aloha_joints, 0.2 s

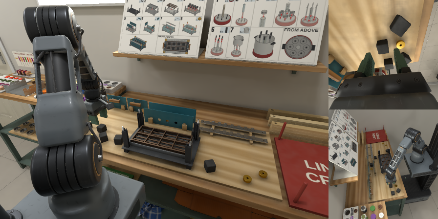R joints -35 31 107 0 42 127, 422 255 92, 0 0 -100, -100 3 0, 50. Torso joints 534. Base. Camera -120 -298 560, 79 32 -52, 36 -93 -3
[-0.614, 0.540, 1.875, -0.004, 0.730, 2.215, 0.54, 0.534, 0.000, 0.000, 0.000]

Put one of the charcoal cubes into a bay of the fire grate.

[-0.617, 0.568, 1.874, 0.001, 0.697, 2.214, 0.54, 0.534, 0.000, 0.000, 0.000]
